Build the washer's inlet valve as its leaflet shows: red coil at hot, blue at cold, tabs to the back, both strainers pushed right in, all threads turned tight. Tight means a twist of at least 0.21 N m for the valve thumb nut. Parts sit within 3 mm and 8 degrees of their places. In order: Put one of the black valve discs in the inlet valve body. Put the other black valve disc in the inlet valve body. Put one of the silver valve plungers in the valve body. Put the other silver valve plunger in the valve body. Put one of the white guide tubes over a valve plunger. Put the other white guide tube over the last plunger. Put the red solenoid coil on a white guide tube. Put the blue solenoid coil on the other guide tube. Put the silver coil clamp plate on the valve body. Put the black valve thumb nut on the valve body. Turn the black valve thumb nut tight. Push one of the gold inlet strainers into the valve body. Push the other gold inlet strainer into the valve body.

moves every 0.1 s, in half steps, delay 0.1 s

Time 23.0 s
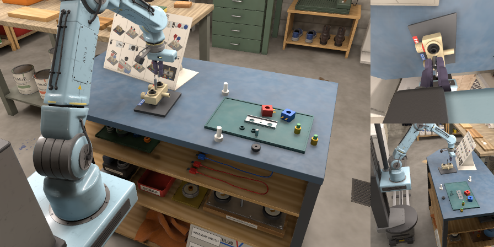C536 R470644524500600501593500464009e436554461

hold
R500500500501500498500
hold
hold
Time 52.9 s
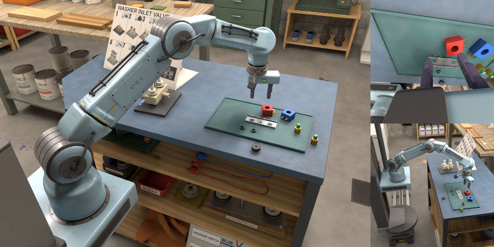C536 R559654492500600500599500489046e492583451

R520524493
R505512499
R500506500
hold
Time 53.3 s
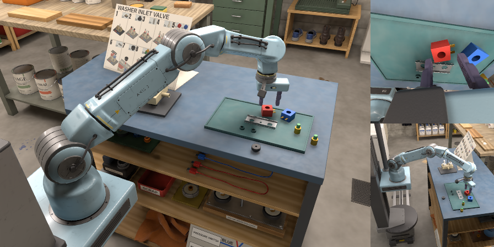C536 R565659490500600500599500489046e497589450

hold
R501512503500498500500
R502524504
R502528504
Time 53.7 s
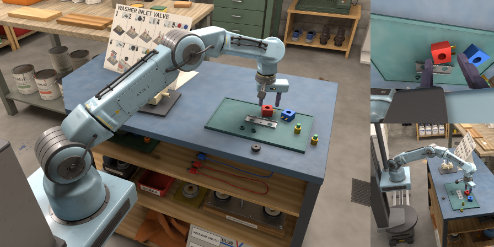C536 R565661490500600500600500490046e497589451

R500518500
R498510499
hold
hold
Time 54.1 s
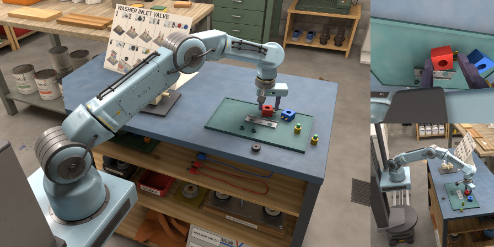C536 R565664490500600500600500490046e497591451

R500500500500500500460
R500500500500500500460
R500500500500500500460
R500500500500500500461
hold
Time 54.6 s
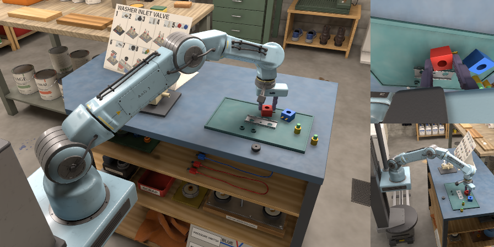C536 R565664490500600500600500490036e497591451

hold
R500498500
R500486500
R495470501
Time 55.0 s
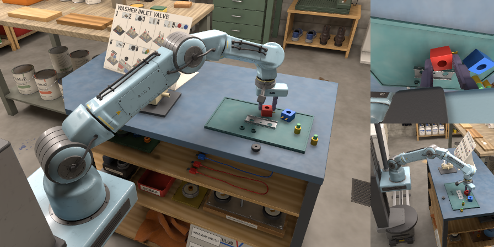C536 R565664490500600500600500490035e497591451

R471456511500502500500
R442452520500504500500
R421456528500504500500
R413462530500506500500
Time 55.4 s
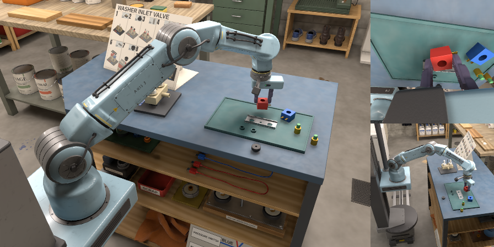C536 R561658492500600500599500489035e492583451

R408468532500506500500
R408472532500508500500
R407472534500508500500
R405472533500508500500
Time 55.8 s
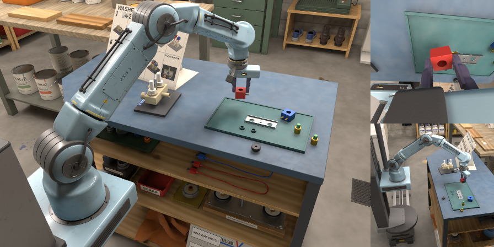C536 R539649500500600501599500483035e478569453

R406472531500508500500
R405474533500508500500
R408474532500510500500
R408472532502510501500
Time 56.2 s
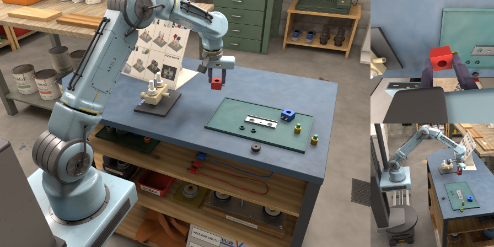C536 R518643507501600501597500477035e464560454

R407472534502508501500
R407474534500508500500
R407474534500508500500
R405472533500508500500
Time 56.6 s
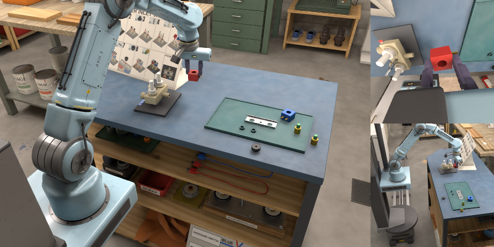C536 R500638513500600502596500471035e452554454

R405474533500506500500
R407478534500506500500e447490504
R418488529
R430500524500504500500
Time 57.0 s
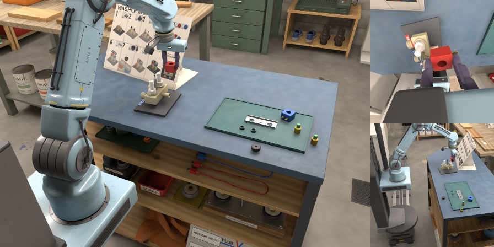C536 R477632521501600502594500465035e440550454

R457512514
R480516507
R494512503
hold
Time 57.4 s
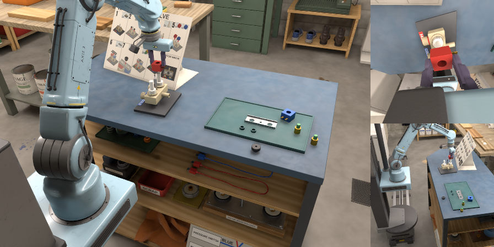C536 R466634525501600501593500464035e435550456

hold
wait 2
R500508500499498502500
R500516500496498502500
R500520500
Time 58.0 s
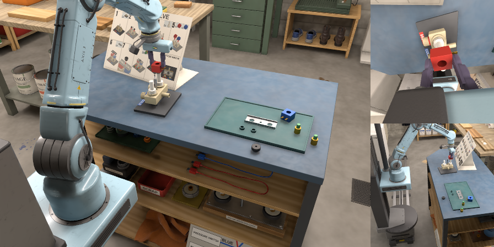C536 R466634525500600501593500464035e436551457

R500518500
R501524498
R500530500
R500532500
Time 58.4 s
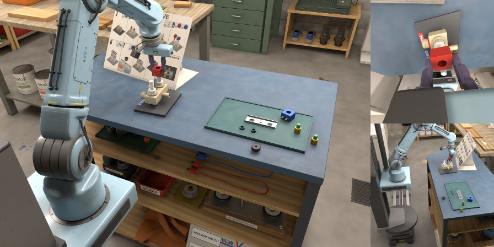C536 R466640525499600500593500464035e436553459

R500528500
R500520500
R500512500
hold
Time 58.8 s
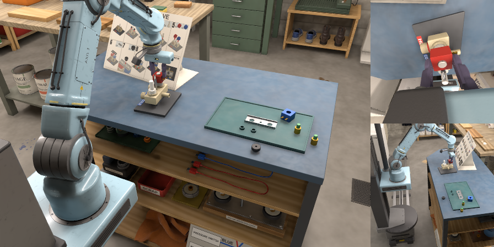C536 R466646525499600500593500464035e437554461

hold
R500500500500500500510
hold
hold
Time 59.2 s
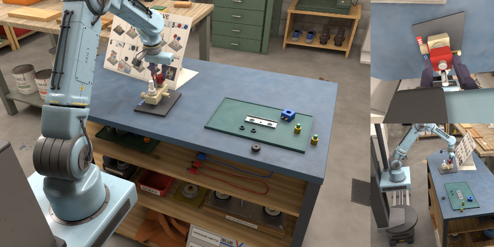C536 R466646525500600500593500464035e437555461

hold
R500498500
R497488501
R500474500
